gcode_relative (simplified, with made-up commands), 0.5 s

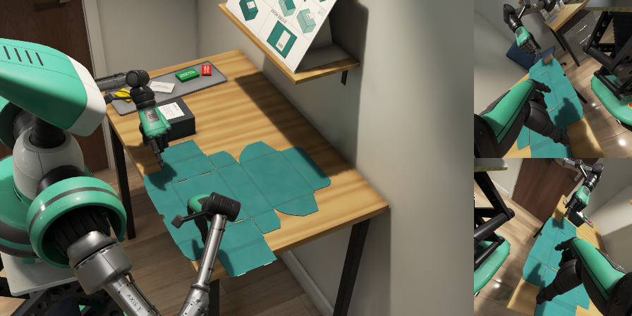R 353 -119 96, 0 8 -100, 4 100 8, 72, tips 15 -12 123, 15 105 124, 6 43 75, -10 40 69, -21 39 61. L 354 210 94, 0 -7 -100, -4 100 -7, 72, tips 15 12 123, 15 -105 124, 6 -43 74, -10 -40 66, -22 -39 60. Base. Camera -45 -1075 1255, 35 66 -66, 89 -45 2

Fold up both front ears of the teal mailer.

T1 G91 G1 X-0.4 Y0.7 Z-18.3 A0.0 B0.0 C0.0 S46.5
T1 M100 (thumb) 0.3 16.7 -0.5
T1 M100 (index) -0.2 -18.6 -2.6
T2 G91 G1 X0.4 Y0.1 Z-18.7 A0.0 B0.0 C0.0 S44.2
T2 M100 (thumb) 0.1 -16.5 -0.6
T2 M100 (index) 0.1 24.0 -11.2
